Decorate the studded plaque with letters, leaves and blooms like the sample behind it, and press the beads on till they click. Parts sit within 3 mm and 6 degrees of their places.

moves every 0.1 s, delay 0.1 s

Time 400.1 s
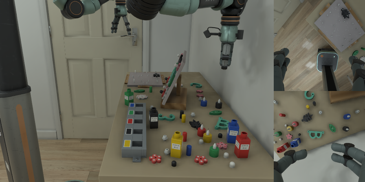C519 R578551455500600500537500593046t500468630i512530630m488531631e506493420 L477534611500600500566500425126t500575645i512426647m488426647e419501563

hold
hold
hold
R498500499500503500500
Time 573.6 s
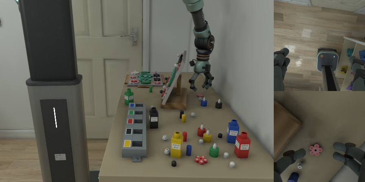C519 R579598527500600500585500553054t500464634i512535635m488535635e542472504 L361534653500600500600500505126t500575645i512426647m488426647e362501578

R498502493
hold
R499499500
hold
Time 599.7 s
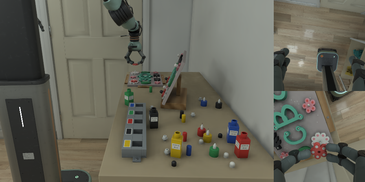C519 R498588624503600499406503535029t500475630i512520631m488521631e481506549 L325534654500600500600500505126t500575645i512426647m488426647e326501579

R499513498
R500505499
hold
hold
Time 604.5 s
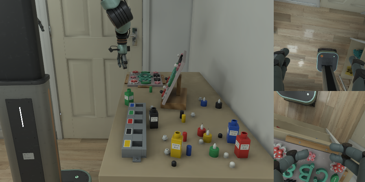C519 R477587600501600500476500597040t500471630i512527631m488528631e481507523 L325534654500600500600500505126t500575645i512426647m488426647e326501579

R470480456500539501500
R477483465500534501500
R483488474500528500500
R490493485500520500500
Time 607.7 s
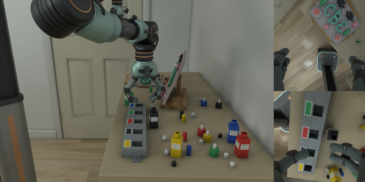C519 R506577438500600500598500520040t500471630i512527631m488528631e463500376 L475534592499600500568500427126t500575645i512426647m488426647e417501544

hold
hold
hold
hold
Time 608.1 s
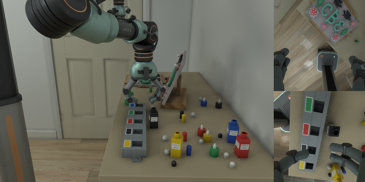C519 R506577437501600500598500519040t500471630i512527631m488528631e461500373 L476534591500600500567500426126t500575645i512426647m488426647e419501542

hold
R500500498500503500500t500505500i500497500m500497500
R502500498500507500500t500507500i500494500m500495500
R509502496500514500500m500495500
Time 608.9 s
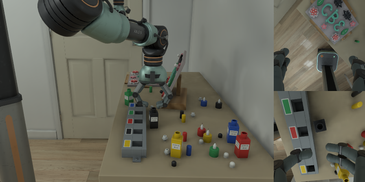C519 R516581433500600499599500483025t500478630i512519631m488520631e467499373 L476534591500600500567500426126t500575645i512426647m488426647e419501542

R549519480500540499500t500503500
R548520479500541500500t500501499i500498499m500498499
R545519480500540500500t500502500i500500499m500499500
R541520481500539499500t500501500
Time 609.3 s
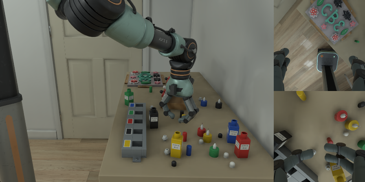C519 R538591424499600500569500428020t500480629i512517631m488517631e480500379 L476534590500600500567500426126t500575645i512426647m488426647e419501542

R535520483500537499500i500501500
R525517486500531499500
R518513490500525499500
R508509495500517499500
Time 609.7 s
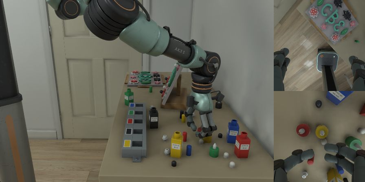C519 R550598418500600500533501406019t500481630i512517630m488517631e485502386 L476534591500600500567500426126t500575645i512426647m488426647e419501542

R503505498500510499500
R500502499499504500500
hold
hold
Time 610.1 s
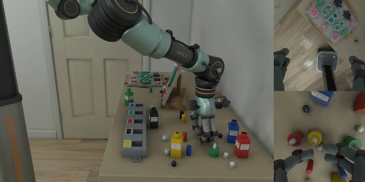C519 R552600418500600500520500402019t500481630i512517630m488517631e487504389 L476534590500600500567500426126t500575645i512426647m488426647e419501542

hold
R497503499500501499500
R496507499
R496509499
R498508501
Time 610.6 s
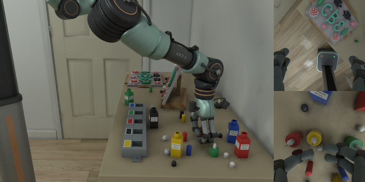C519 R551602417500600500520500402019t500481630i512517630m488517631e486505391 L476534590500600500567500426126t500575645i512426647m488426647e419501542

R499507500
R500505500
hold
hold
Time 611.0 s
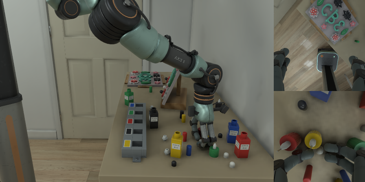C519 R551605417500600500520500402019t500481630i512517630m488517631e487506393 L476534591500600500567500426126t500575645i512426647m488426647e419501542

L498499500
hold
Rt500504500i500496500m500496500
Rt500505500i500495500m500495500
Rt500505500m500495500
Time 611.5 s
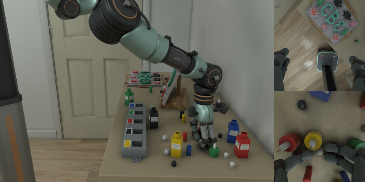C519 R551605417501600500520500402016t500483630i512516631m488516631e487506393 L476534591500600500567500426126t500575645i512426647m488426647e419501542

Rt500504500i500495500m500495500
Rt500503500i500495500m500495500
Rt500498500i500499500m500495500
Ri500501500m500495500
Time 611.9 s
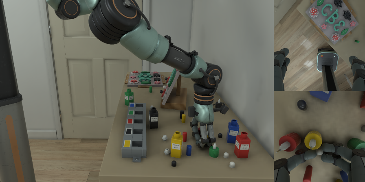C519 R551605417501600500520500402007t500487630i512512631m488510631e487506393 L476534591500600500567500426126t500575645i512426647m488426647e419501542

Rt500500499i500499499m500500499
Rt500503499i500497499m500499499
Rt500505498i500495498m500499498
hold
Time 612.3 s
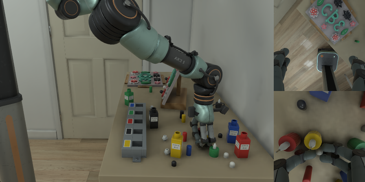C519 R551606417501600500520500402006t500486629i512511631m488507630e487506393 L476534591500600500567500426126t500575645i512426647m488426647e419501542

R499495500t500504498m500498499
R499489500
R499481500i500495498
R498476500500499500500
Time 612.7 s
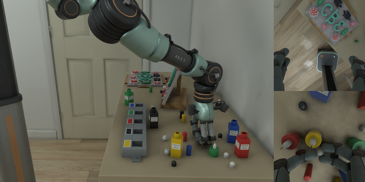C519 R551603417501600500520500402004t500488629i512511631m488505629e487505392 L476534591500600500567500426126t500575645i512426647m488426647e419501542

R494477500500493500500
R489480500500486500500
R478481501500477500500
R469479503500470500500
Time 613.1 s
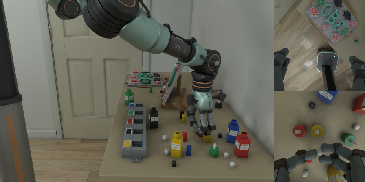C519 R548594417501600500533500405004t500488629i512511631m488505629e486501384 L476534591500600500567500426126t500575645i512426647m488426647e419501542

R457477506500465500500
R448476509500463501500
R443477511500464501500
R445479513500467501500
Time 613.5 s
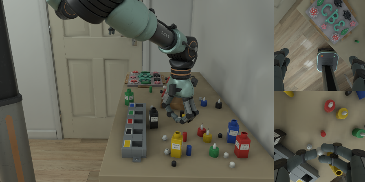C519 R530585420501600500574499433004t500488629i512511631m488505629e480492371 L476534590500600500567500426126t500575645i512426647m488426647e419501542

R451482512500471500500
R462485510500476500500
R475490507500483501500
R487495504500489501500
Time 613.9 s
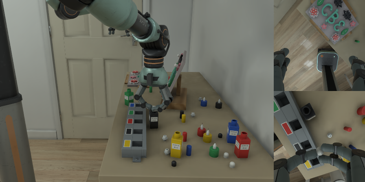C519 R511578425501600500595499469004t500488629i512511631m488505629e473486363 L476534591500600500568500426126t500575645i512426647m488426647e419501542

hold
hold
hold
R499499500500500500500
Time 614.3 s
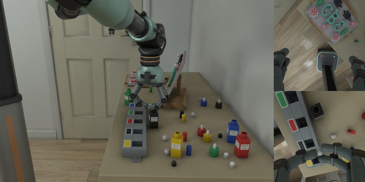C519 R510578425500600500596500473004t500488629i512511631m488505629e473486363 L476534591500600500567500426126t500575645i512426647m488426647e419501542

Rt500503499i500494497
hold
B501503505
B503507515
B506512527
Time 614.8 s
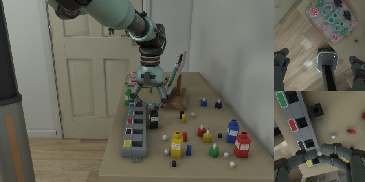C519 R510578426500600500596500474003t500488629i512511631m488505629e473486364 L475534591500600500568500426126t500575645i512426647m488426647e418501542

B509517538
B511523548
B512527556
B514531565
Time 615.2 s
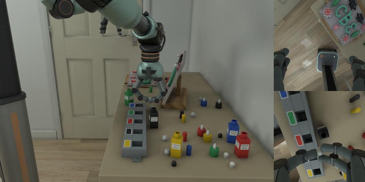C519 R511578444500600500599500483003t500488629i512511631m488505629e480487379 L460534604499600500575500434126t500575645i512426647m488426647e408501551

B515533571
B516536577
B516537580
B516539583
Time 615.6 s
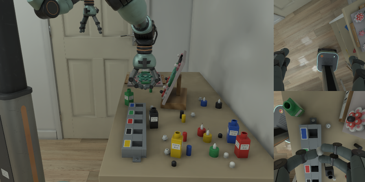C519 R506578480500600500600500503003t500488629i512511631m488505629e489486410 L424534628500600500586500450126t500575645i512426647m488426647e384501564

B516540584
B516539583
B516538582
B516536576
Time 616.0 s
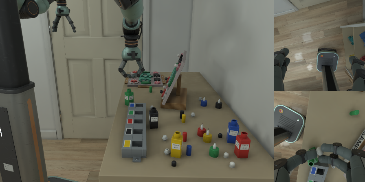C519 R492578521500600500596500527003t500488629i512511631m488505629e492486448 L377534644500600500596500472126t500575645i512426647m488426647e353501573

B515533571
B513530564
B511525555
B510521546
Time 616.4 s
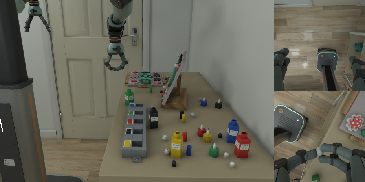C519 R471578553500600500589500546003t500488629i512511631m488505629e487486482 L333534650500600499600500492126t500575645i512426647m488426647e325501575

B508517537
B506512526
Rt500502500i500494496 B503507515
hold
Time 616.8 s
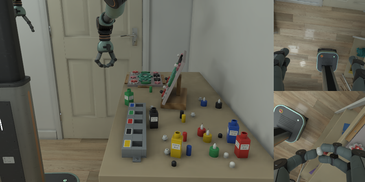C519 R457578567501600500583500556003t500488629i512511631m488505629e481486498 L310534649500600500600500503126t500575645i512426647m488426647e310501573

hold
Rt500503499m500499500
hold
hold
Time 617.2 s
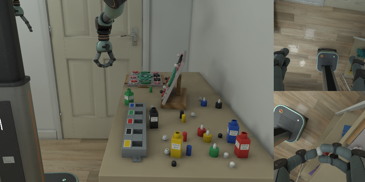C519 R457578568500600500583500556003t500488630i512510630m488505629e480486500 L308534648500600500600500504126t500575645i512426647m488426647e308501573

hold
hold
hold
hold
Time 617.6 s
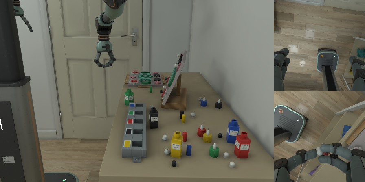C519 R457578569500600500583500556003t500488630i512510630m488505629e480486500 L308534648500600500600500504126t500575645i512426647m488426647e308501573

hold
R501499500501496500500
R505500503501491500500
R514503510501483501500
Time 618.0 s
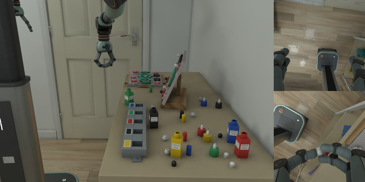C519 R457578569500600500581500558003t500488630i512510630m488505629e481486500 L308534648500600500600500504126t500575645i512426647m488426647e308501573

R525506519502476501500
R536510526503471501500
R542512530504468501500
R543513532504466501500
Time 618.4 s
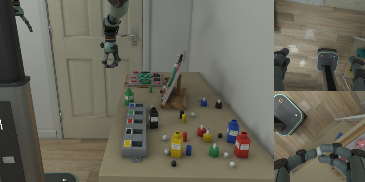C519 R467581576498600503560499580003t500488630i512510630m488505629e483485506 L308534648500600500600500504126t500575645i512426647m488426647e308501573

R541514532504465500500i500495498
R537515530504465499500
R534516528504465498500
R529516526504465498500
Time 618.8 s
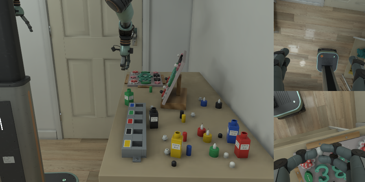C519 R484587589495600506516495599003t500488630i512510630m488505629e481491515 L308534648500600500600500504126t500575645i512426647m488426647e308501573

R521515520504470498500
R514513513503477498500
R508510505502486498500
R502507501501494499500t500504498m500499500
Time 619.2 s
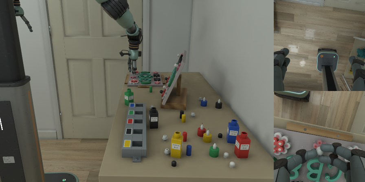C519 R494594598493599509474490596003t500488630i512510631m488505629e475498526 L308534648500600500600500504126t500575645i512426647m488426647e308501573

hold
hold
hold
hold
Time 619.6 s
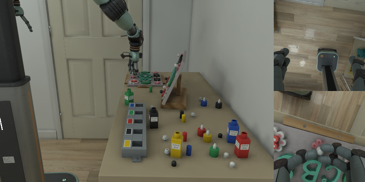C519 R495596599493599509469489594002t500488630i512510631m488504629e474500528 L308534648500600500600500504126t500575645i512426647m488426647e308501573

R499500500495500496500
R499502500491500493500
R498502501492500494500
R499502499
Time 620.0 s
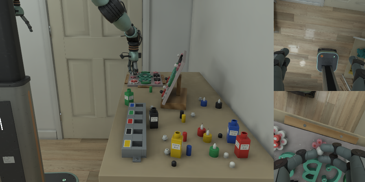C519 R495597599499600501469498595002t500488630i512510631m488504629e472501531 L308534648500600500600500504126t500575645i512426647m488426647e308501573

R500503499
R499504498
R499503499
hold
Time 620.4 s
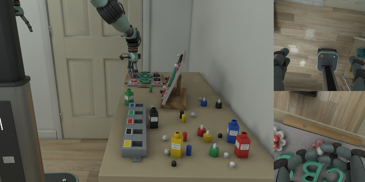C519 R495599599500600500469500595002t500488630i512510631m488504629e470503533 L308534648500600500600500504126t500575645i512426647m488426647e308501573

hold
R499498499
Rt500503498i500496498
Rt500501500i500499500
Rt500499500i500501500m500501500
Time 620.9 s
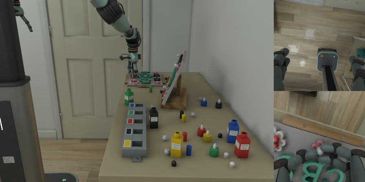C519 R495599599500600500469500595002t500488630i512510631m488504629e470503533 L308534648500600500600500504126t500575645i512426647m488426647e308501573

Rt500498500i500502500m500503500
Rt500496499i500504499m500504500
Rt500495500i500505500m500505500
Rt500496500i500505500m500509501
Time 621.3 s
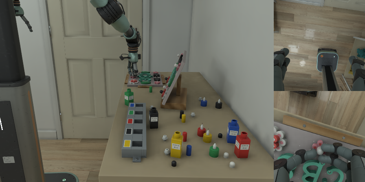C519 R495599599500600500469500595006t500486630i512512631m488506629e470503533 L308534648500600500600500504126t500575645i512426647m488426647e308501573

Rm500509501
hold
Rm500504501
hold
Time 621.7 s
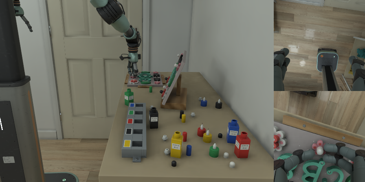C519 R495599599500600500469500595016t500482630i512517631m488515630e470503533 L308534648500600500600500504126t500575645i512426647m488426647e308501573

R499496499
R499494500
R498491501
R497491503
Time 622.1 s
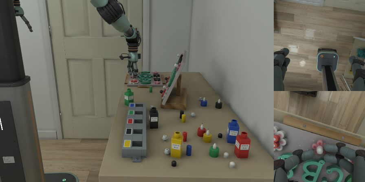C519 R495598599500600500469500595018t500482630i512517631m488516630e470503533 L308534648500600500600500504126t500575645i512426647m488426647e308501573

R496493507
R496496509
R496499507
R497501504
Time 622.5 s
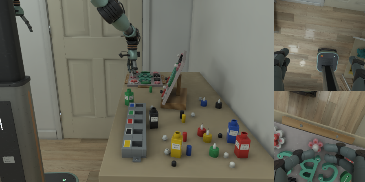C519 R494596602500600500469500595018t500482630i512517631m488516630e470503534 L308534648500600500600500504126t500575645i512426647m488426647e308501573

R498504502
R499506500
R499508498
R499511498
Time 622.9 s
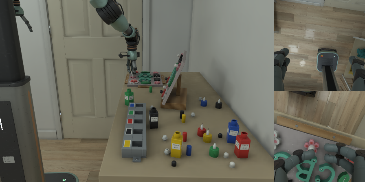C519 R493597603500600500469501595017t500483628i512517631m488516630e468504536 L308534648500600500600500504126t500575645i512426647m488426647e308501573

R498514499
R498515500t500497505
R498514500
R498512501t500496508
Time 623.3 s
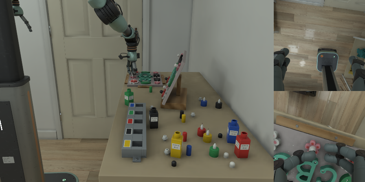C519 R493599603501600499469501595015t500485624i512517631m488516630e467504538 L308534648500600500600500504126t500575645i512426647m488426647e309501573

R498507501t500495509
R498501501t500495510
R498495500t500495510
R499490498t500495509
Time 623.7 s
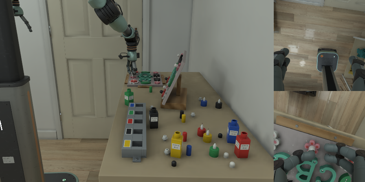C519 R493598603501600499468501595017t500483627i512517631m488516630e467504538 L308534648500600500600500504126t500575645i512426647m488426647e308501573

R499492497
hold
Rt500501498
Rt500502497
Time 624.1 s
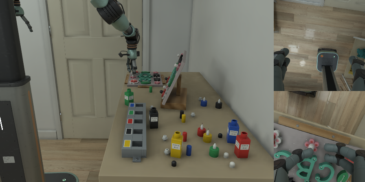C519 R493595604500600499469501595020t500479635i512517631m488516630e469503535 L308534649500600499600500504126t500575645i512426647m488426647e308501573

Rt500503496
Rt500502497
R499497500t500500498i500501500m500501501
R498494498t500499498m500501500
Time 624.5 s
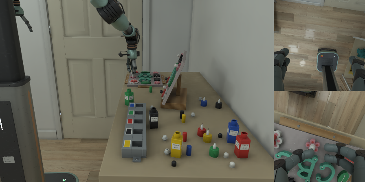C519 R493595603500600500469500595018t500482631i512517631m488516630e470503535 L308534648500600500600500504126t500575645i512426647m488426647e308501573

R496492493m500501500
R492492487
R487490479500502500500
R482488470500505500500
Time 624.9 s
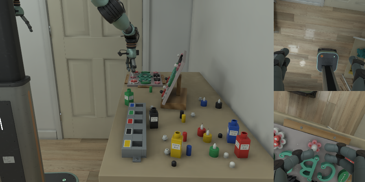C519 R492593601500600500469500595019t500481629i512518631m488517630e471502531 L308534648500600500600500504126t500575645i512426647m488426647e308501573

R476485462500508500500
R472483455500511500500
R470482453501512500500
R470483452500513501500
